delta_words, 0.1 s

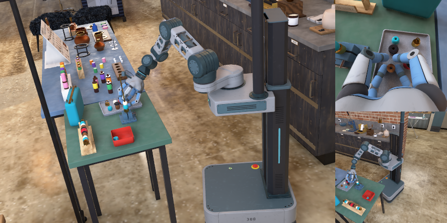R -363 975 1980, -63 71 -31, 13 50 86, 28, tips 0 -21 155, 19 0 154, 0 27 157, -27 0 157. Base. Camera 1013, -6 47 88, 99 12 0

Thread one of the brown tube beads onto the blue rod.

R up 2 close 16t500501500i497500499m500489496r511500496 B500500500
